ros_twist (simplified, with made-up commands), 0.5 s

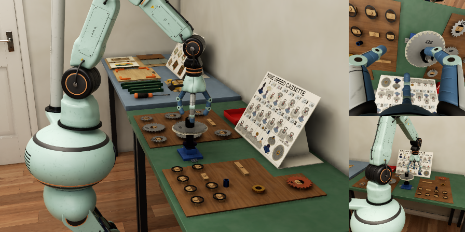R 336 -210 192, 0 2 -100, 52 85 1, 88, tips 0 -57 147, 43 25 147, -42 24 147. Base. Camera -362 -1550 718, 40 86 -33, 91 -42 -1

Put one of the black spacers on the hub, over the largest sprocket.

twist: {linear: {x: -0.022, y: -0.076, z: -0.077}, angular: {x: 0.00, y: 0.00, z: 0.21}}
gripper: {position: 0.058}
thumb: {thumb_x: 0.000, thumb_y: 0.031, thumb_z: 0.000}
index: {index_x: -0.016, index_y: -0.010, index_z: 0.000}
middle: {middle_x: 0.016, middle_y: -0.009, middle_z: 0.000}
cmd_vel: {linear: {x: 0.000, y: 0.000}, angular: {z: 0.000}}
